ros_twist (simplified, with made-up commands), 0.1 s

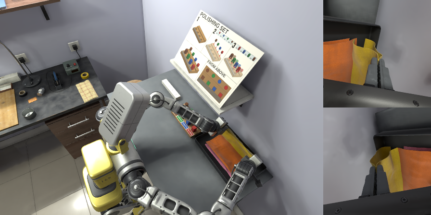R 642 -350 888, 75 12 -65, -66 0 -76, 2. L 641 -113 887, 76 -5 -65, 65 0 76, 2. Base. Camera 11 -500 1881, 30 55 -78, 88 -48 -1

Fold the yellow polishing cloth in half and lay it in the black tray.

right_twist: {linear: {x: -0.055, y: -0.003, z: -0.045}, angular: {x: 0.02, y: 0.25, z: 0.00}}
right_gripper: {position: 0.003}
left_twist: {linear: {x: -0.058, y: 0.000, z: -0.050}, angular: {x: -0.02, y: 0.26, z: 0.00}}
left_gripper: {position: 0.003}
cmd_vel: {linear: {x: 0.000, y: 0.000}, angular: {z: 0.00}}
